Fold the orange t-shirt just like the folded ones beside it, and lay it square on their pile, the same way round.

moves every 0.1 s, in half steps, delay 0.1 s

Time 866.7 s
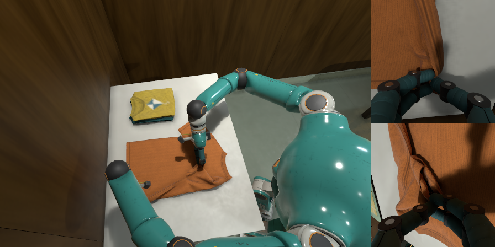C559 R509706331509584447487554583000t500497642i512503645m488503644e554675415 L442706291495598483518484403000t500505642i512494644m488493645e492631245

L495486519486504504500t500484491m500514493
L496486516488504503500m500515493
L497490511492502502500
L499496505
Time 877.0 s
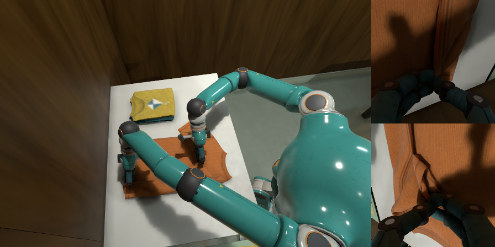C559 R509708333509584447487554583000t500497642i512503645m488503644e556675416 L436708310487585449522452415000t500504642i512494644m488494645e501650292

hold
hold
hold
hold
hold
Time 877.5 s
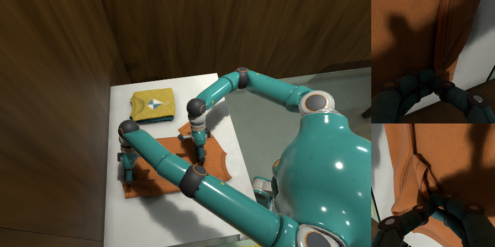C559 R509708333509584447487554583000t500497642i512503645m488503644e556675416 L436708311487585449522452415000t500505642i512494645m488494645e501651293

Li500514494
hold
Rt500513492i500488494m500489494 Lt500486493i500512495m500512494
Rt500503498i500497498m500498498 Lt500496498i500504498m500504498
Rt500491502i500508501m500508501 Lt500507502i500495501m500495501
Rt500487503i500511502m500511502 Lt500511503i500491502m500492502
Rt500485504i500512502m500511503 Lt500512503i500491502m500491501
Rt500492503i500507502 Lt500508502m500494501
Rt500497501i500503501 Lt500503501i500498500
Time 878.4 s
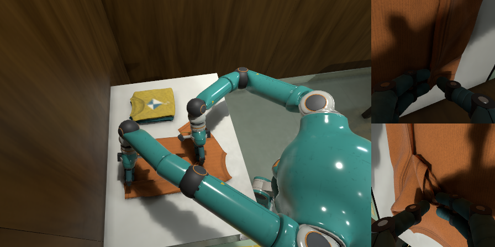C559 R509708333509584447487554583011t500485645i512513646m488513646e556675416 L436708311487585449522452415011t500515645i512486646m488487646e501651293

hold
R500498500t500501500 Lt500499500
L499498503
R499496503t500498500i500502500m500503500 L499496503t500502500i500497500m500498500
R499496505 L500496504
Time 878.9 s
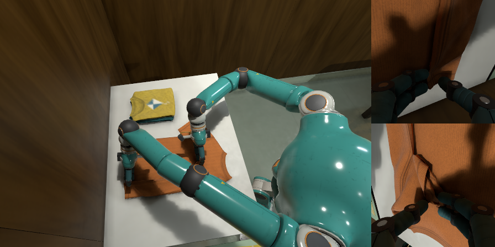C559 R509707333509584447487554583013t500484646i512515647m488514647e556675416 L436708311487585449522452415013t500516645i512486646m488485647e502652294

R499496505t500495500i500505500m500505500 L500496504t500505500i500495500m500495500e516524526
R499498505 L503496505e517526527
R498498508t500495500i500506500m500506500 L505498504t500505500i500495500m500494500e508514514
R497496511t500496500m500504500 L501500502500500500500m500496500
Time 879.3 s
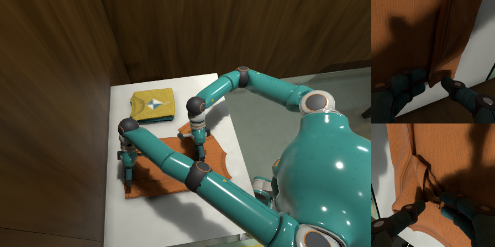C559 R509707335509584447487554583022t500480646i512519647m488519647e556675416 L436707312487585449522452415022t500520645i512481646m488481647e504655298

L500500500
R498498504 L500498500
hold
hold
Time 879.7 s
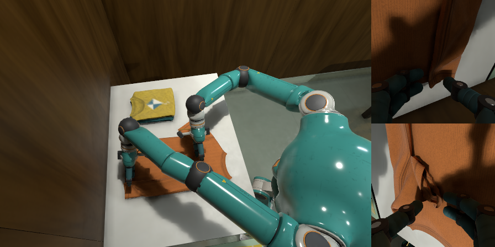C559 R508706336509584447487554583029t500476646i512523647m488522647e556674417 L437707312487585449522452415028t500523646i512478646m488478647e505655298

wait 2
R500496504503498501500 L499492503503500501500e482474471
R499490510505496501500 L503486501507502500500
R498482515511492503500 L510476497512502500500
R498478520514490503500 L516470500515502498500
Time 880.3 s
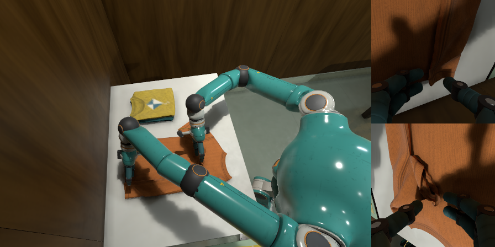C559 R508705338510586449484552584029t500476646i512523647m488522647e555672417 L437705312486586452521455413028t500523646i512478646m488478647e498646287

R499472526516490504500 L520462502518504499500
R502466529516492504500 L521460504522504498500
R504462530518496503500 L524458504521502496500
R504460530518498503500 L525458506521502496500e493458450
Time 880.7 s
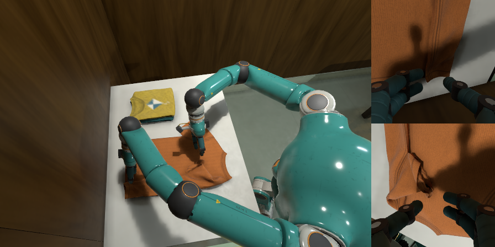C559 R508699343510591459478542588029t500476646i512523647m488522647e554666417 L441697313485592463519466408028t500523646i512478646m488478647e495637276

R505456532516500504500 L529458508523504495500e496460447
R508454533516500504500 L529458508523504495500e497468448
R508452533516500504500 L530460507520502495500e499474456
R510450532516500504500 L531462509520502495500e503472458
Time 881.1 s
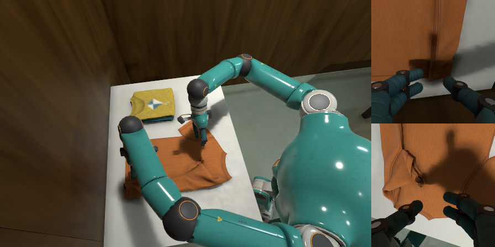C559 R509690350507596471476529593029t500476646i512523647m488522647e554658418 L447688315487597479516481403028t500523646i512478646m488478647e494629264

R510452529516500504500e508448505 L530466510519502496500e504478460
R510456524515498502500e510442505 L527470509517502497500
R507468519511498503500e508452502 L521478508512502497500
R504478514505500501500e509468504 L515484505508502498500
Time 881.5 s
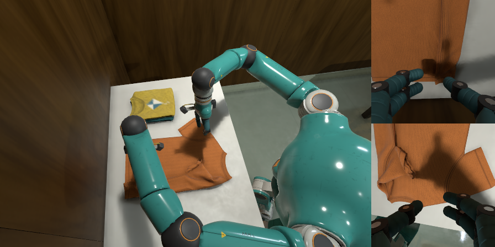C559 R512678357504599484475516595029t500476646i512523647m488522647e556645420 L454680318489599494514496401028t500523646i512478646m488478647e495624255

R502488508503500501500 L508492502
L503496501502500499500
hold
R500500500
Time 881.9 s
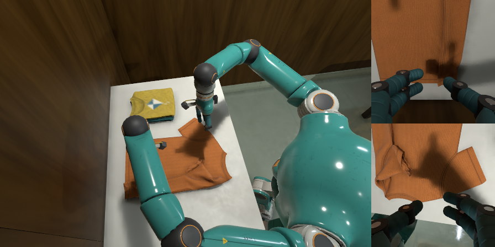C559 R512676359503599486475514596029t500476646i512523647m488522647e557643420 L455678318490599497513498401028t500523646i512478646m488478647e495623254

hold
B500498502
B500496506
B500493511
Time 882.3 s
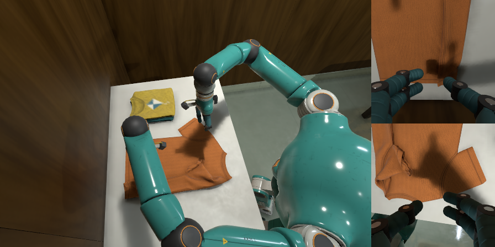C559 R512676359503599486474514596029t500476646i512523647m488522647e557643420 L455678318490599497514499401028t500523646i512478646m488478647e495623254

B500490515
B500486519
B500483522
B500481526
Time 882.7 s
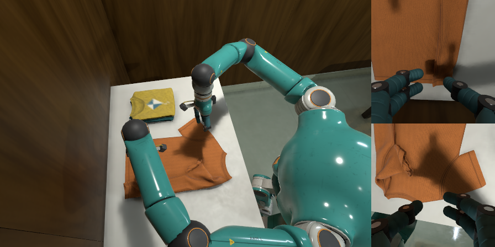C559 R511676358504599486470514594029t500476646i512523647m488522647e553643422 L456678315490599497519499402028t500523646i512478646m488478647e498623253

B500479530
B500476534
B500473538
B500472541
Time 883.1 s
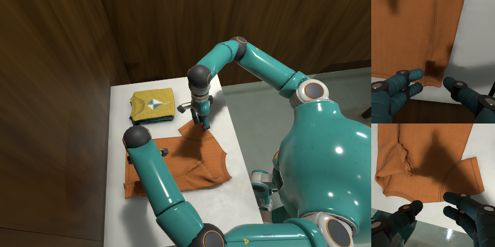C559 R508676357505599487461514591029t500476646i512523647m488522647e545643424 L458678309491599496528499404028t500523646i512478646m488478647e506623251

B500470543
B500468545
B500466548
B501464550
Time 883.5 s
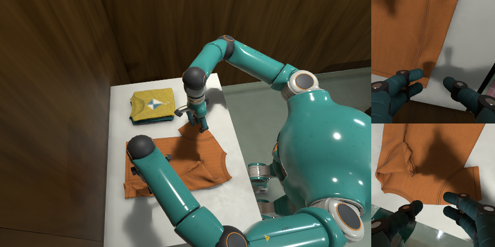C559 R506676356507599488449514585029t500476646i512523647m488522647e533643427 L463678301491599495541499409028t500523646i512478646m488478647e517623250

B501463552
B501463553
B501462554
B501461555
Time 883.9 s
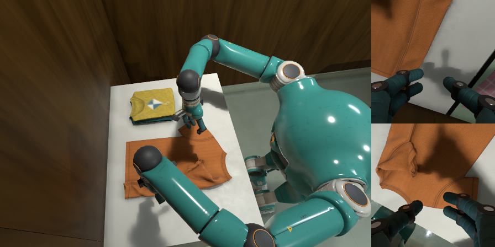C559 R502676353509599489434514574029t500476646i512523647m488522647e514643428 L469678291492599493556499417028t500523646i512478646m488478647e534623251

B501460556
B501461556
B501461555
B500462555
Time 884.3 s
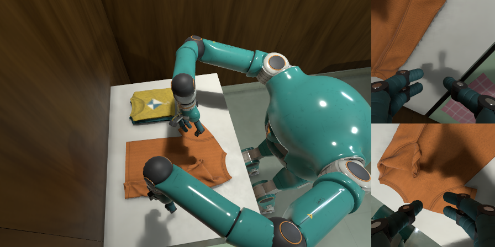C559 R499676350511599490424514563029t500476646i512523647m488522647e502643427 L476678284493599492568499427028t500523646i512478646m488478647e544623254

B500462553
B501463552
B501464551
B501466549
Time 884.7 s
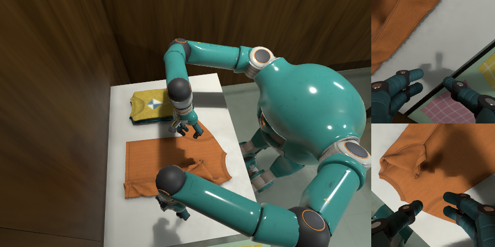C559 R497676347512599493414514549029t500476646i512523647m488522647e484643421 L486678278495599491580499440028t500523646i512478646m488478647e560623261

B500467547
B500469544
B500471541
B500473538
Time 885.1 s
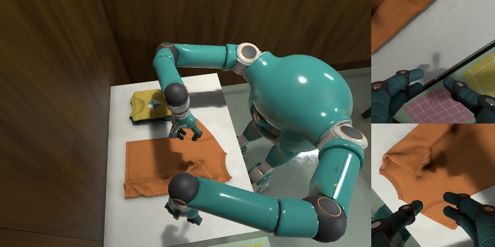C559 R496676344513599494409514538029t500476646i512523647m488522647e475643417 L494678274496599490587499451028t500523646i512478646m488478647e568623265

B500475535
B500478532
B500480528
B500483524
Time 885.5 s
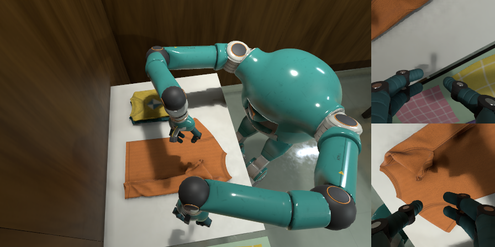C559 R495676341514599496405514527029t500476646i512523647m488522647e465643411 L501678271497599490592499461028t500523646i512478646m488478647e576623272

B500486520
B500489516
B500492512
B500495507
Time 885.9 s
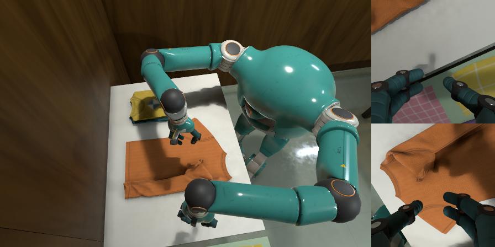C559 R494676340514599496404514523029t500476646i512523647m488522647e462643408 L503678270498599490594498465028t500523646i512478646m488478647e579623275

hold
hold
hold
R495500503500502500500t500498500i500502500m500502500 L501500509500502500500t500504500i500496500m500497500
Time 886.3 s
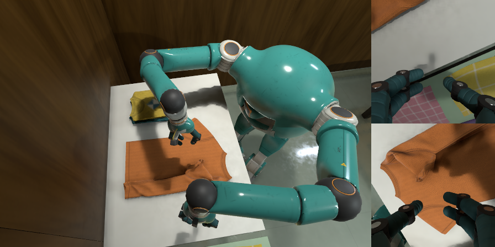C559 R494676339514599496403514522029t500476646i512523647m488522647e461643408 L504678270498599490594498466028t500523646i512478646m488478647e579623275

R490500506500506500500 L500500519500504500500
R485500509501508502500 L499500529500508500500t500503500m500497500
R480500510501510502500 L498500536502510499500
R474502511501512502500 L498500543502512499500
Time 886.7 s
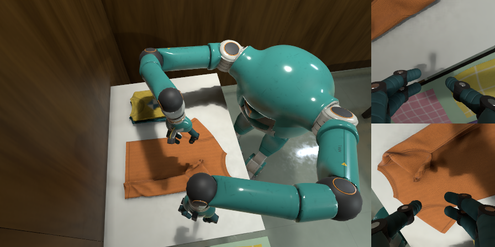C559 R492676341513599496404514526032t500475646i512524647m488524647e460642409 L504678275498599490592498462035t500527646i512474646m488475647e579623276

R471502513503514501500 L499500552502514499500
R465502516503518501500 L500500561502516499500
R464502517501520502500 L499500568502518499500
R460504519501520502500 L498502574502518499500
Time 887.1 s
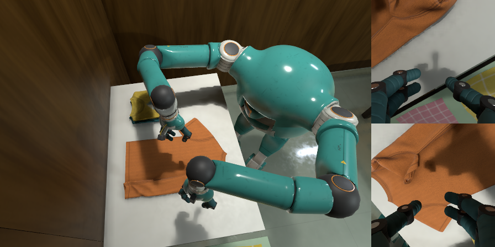C559 R485676344512599496408513538033t500474646i512525647m488524647e459642414 L503678287497600491588498452035t500527646i512474646m488474647e578622277

R459504518503522501500 L499502575501520497500
R458506516504522502500 L499502575502520496500
R458506516502522503500 L498502574503520498500
R458508516502522503500 L500502573502520499500
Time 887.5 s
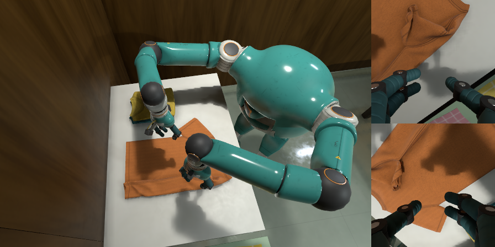C559 R476678348510599496415511552033t500474646i512525647m488524647e459643420 L503679304498600493579497439035t500527646i512474646m488474647e574620280

R460508515501522502500 L501502574502520499500
R460508515503520501500 L500502573503520498500
R459508513504522502500 L500504573503520498500
R461510512502522503500 L500504573502520499500
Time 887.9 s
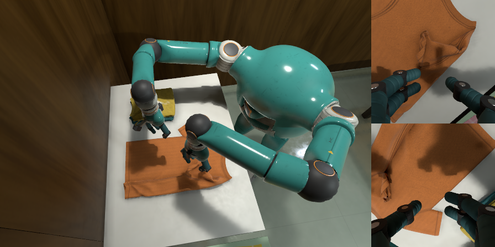C559 R466679351508600496427509568033t500474646i512525647m488524647e458643425 L503680322498600495568497426035t500527646i512474646m488474647e567620286

R462510511502522503500 L500504573502520499500
R462510511502522503500 L500504573502520499500
R461510509501522502500 L500504570502520499500e473496533
R461512509501520502500 L500504570502520499500e474494534
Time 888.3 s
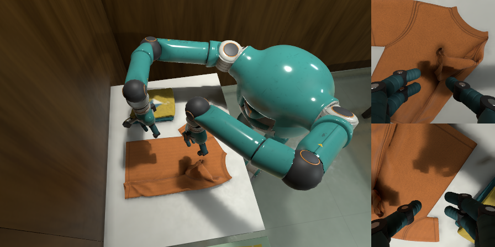C559 R458681353506600496437507578033t500474646i512525647m488524647e458643427 L503680336498600495557498418035t500527646i512474646m488474647e562619291

R460512508504520502500 L501506572503520498500e474498534
R462512507504522502500 L500508570503520498500
R464514506501522502500 L501512567502518499500
R464518506501522502500 L502518569502518499500
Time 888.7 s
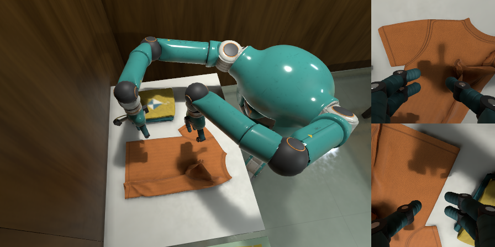C559 R449684355504600497453504588033t500474646i512525647m488524647e458644429 L503682353499600497542498409035t500527646i512474646m488474647e555619301

R464522506502522503500 L502522569502518499500
R463524504502522503500 L502526569502518499500
R462526502501520502500 L502530569502518499500
R464528503501520502500 L503532566502518499500
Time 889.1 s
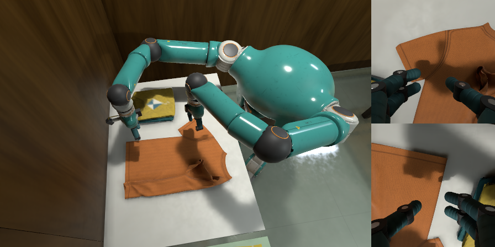C559 R441689356502600498466503594033t500474646i512525647m488524647e458646428 L503687367499600498531498405035t500527646i512474646m488474647e550621308

R468528501502520503500 L502532562503516501500
R471526502504518502500 L503532555503516501500
R472522500503516501500 L503528547502514499500
R478520499501514502500 L502524541502510499500
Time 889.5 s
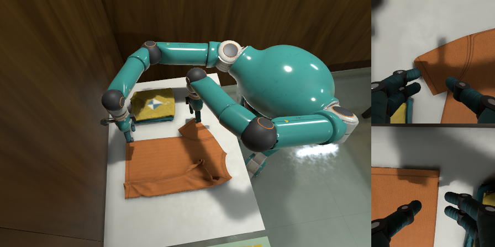C559 R434695357501600500480500598033t500474646i512525647m488524647e458648427 L503694380499600499519499402035t500527646i512474646m488474647e544625317

R483516499499510503500 L502520534502508499500
R486512499501508502500 L501514525500508500500
R490510499500506500500 L501510518500506500500
R496506500500504500500 L501506509
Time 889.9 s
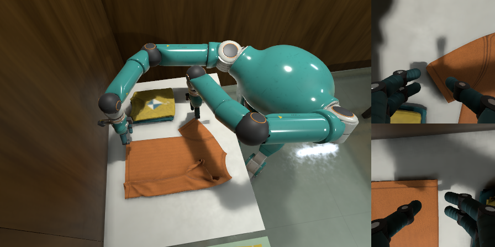C559 R431698356500600500487500599033t500474646i512525647m488524647e458649425 L504698387500600500513500401035t500527646i512474646m488474647e542628324

L499502503
hold
hold
R500504500 L500504500
R500508500e500496500 L500508500
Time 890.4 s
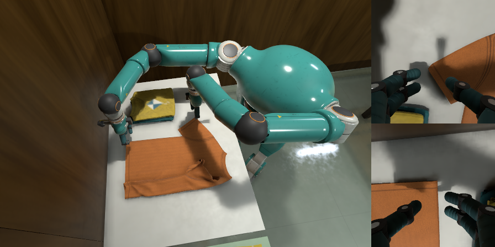C559 R430699356500600500488500599033t500474646i512525647m488524647e458650425 L504698387500600500512500401035t500527646i512474646m488474647e541629325

R500514500 L502514499
R501518502 L501520497
R501526502 L501526497
R501528502 L499528498
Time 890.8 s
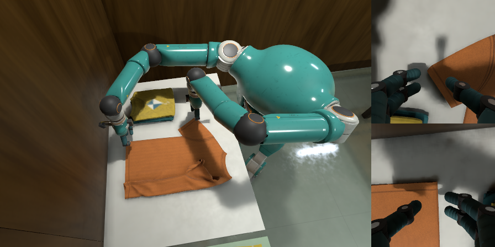C559 R430703357500600500488500599033t500474646i512525647m488524647e458651426 L504703387500600500512500401035t500527646i512474646m488474647e541631324

R501530502 L499530498
R501530502 L501530497
R501526502 L501526497
R501522502 L501520497
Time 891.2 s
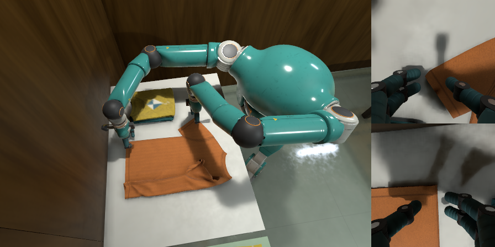C559 R430709357500600500488500599033t500474646i512525647m488524647e458653426 L504709387500600500512500401035t500527646i512474646m488474647e540633324

R501516502 L499516498
R500512500 L499512498
hold
hold
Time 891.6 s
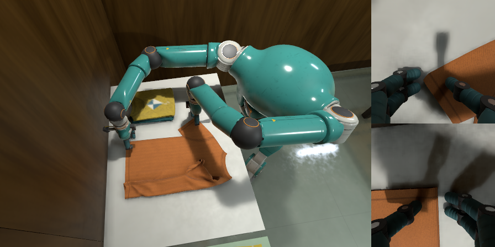C559 R431711357500600500488500599032t500475645i512525647m488524647e458654427 L504711386500600500512500401035t500526645i512474646m488474647e540635324

R500504500t500501500i500498500m500499500
Rt500505499i500495499m500496499 L501502497t500496499i500503500m500504499
R501504497t500503500i500496500m500497500 L500502496t500497500m500504500
R500504496t500506498i500495498m500495498 L500502496t500496499m500504499
R501502497t500502501i500498500m500497500 L500502496t500489497i500508498m500508498
R501502497t500504499i500496499m500496499 L500502496t500496500i500504500m500504500
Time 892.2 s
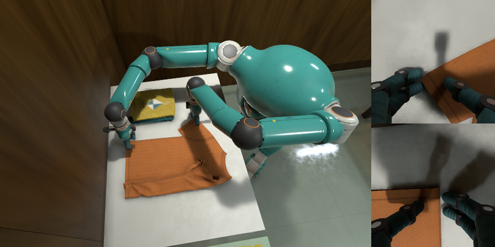C559 R431711356500600500488500599023t500479644i512520646m488520646e458654426 L504711385500600500512500401028t500523645i512477646m488478646e540635323

R501502497t500510497i500491498m500492498 L500500496t500498501i500504501
R500502496t500501500i500499500m500499500 L501500495t500499500i500502500m500501500
R500502496t500505499i500496499m500496499 L501500495t500489496i500510497m500509497
R500500496t500511496i500491497m500491497 L500502496t500480491i500517493m500517494
